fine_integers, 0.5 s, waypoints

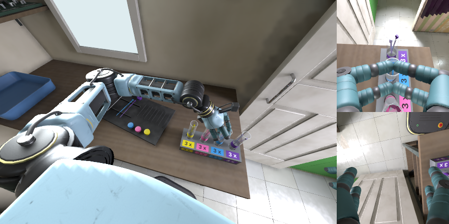R 327 -385 250, 0 0 -100, 0 100 0, 112, tips 19 -66 131, 19 66 131, -19 66 131, -19 -66 131. L 398 -83 167, 11 -72 -69, -98 -20 5, 0, tips 19 7 109, 19 -7 109, -19 -7 109, -19 7 109. Base. Head 26 53. Camera 119 31 566, 53 26 -80, 44 -90 0
32725,-38547,25048,1,-31390,-29,11170,1859,-6584,13116,1857,6569,13122,-1857,6569,13122,-1857,-6568,13122,39787,-8323,16722,19378,-15508,7811,0,1857,739,10916,1857,-681,10942,-1857,-671,10916,-1857,668,10916,0,0,0,4543,9328

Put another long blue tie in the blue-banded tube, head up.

32725,-38539,25052,1,-31401,-14,11170,1859,-6583,13117,1857,6567,13123,-1857,6567,13123,-1857,-6567,13123,40708,1096,19597,21753,-13580,5413,1323,1857,1504,10911,1857,-1445,10933,-1857,-1429,10906,-1857,1426,10906,2,-18,-1,4536,9327
